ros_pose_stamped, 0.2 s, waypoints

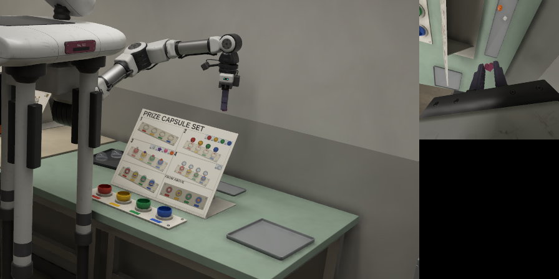R 593 -392 1179, 0 0 -100, 94 34 0, 20. Base. Camera -1321 -1204 1610, 88 39 -26, 43 -90 10
pose: {position: {x: 0.5929, y: -0.3924, z: 1.1793}, orientation: {x: 0.574, y: 0.819, z: 0.001, w: 0.002}}
gripper: {position: 0.0197}
base: {forward: 0.0000, left: 0.0000, turn_left: 0.000}

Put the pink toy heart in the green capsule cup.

pose: {position: {x: 0.5602, y: -0.3693, z: 1.1913}, orientation: {x: 0.689, y: 0.725, z: 0.001, w: 0.002}}
gripper: {position: 0.0173}
base: {forward: -0.0001, left: 0.0000, turn_left: 0.000}
